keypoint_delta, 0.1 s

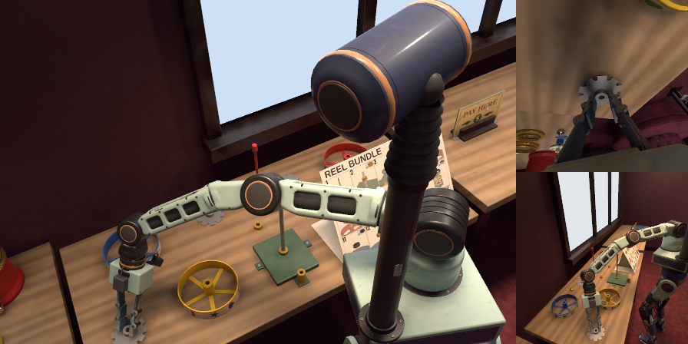R -428 1132 652, -21 88 -43, 90 0 -44, 27. Base. Camera 1166, -5 68 73, 100 7 0

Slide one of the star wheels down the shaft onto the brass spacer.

R511479510525500484477500509 B500500500
